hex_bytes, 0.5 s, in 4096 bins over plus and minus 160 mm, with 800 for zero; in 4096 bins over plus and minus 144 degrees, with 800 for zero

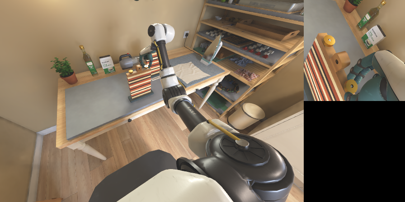R -30 372 602, 1 100 0, -91 1 42, 21, tips 14 28 124, 24 63 126, 7 64 125, -10 40 66, -21 39 60. Base. Head -29 49. Camera 666, 1 78 63, 100 -2 0

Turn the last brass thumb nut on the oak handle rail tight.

8067F98027FE805B41F4D8118587E77F07CB7F17FE7C97EF8017FE7CB80A8087CD800800800800800
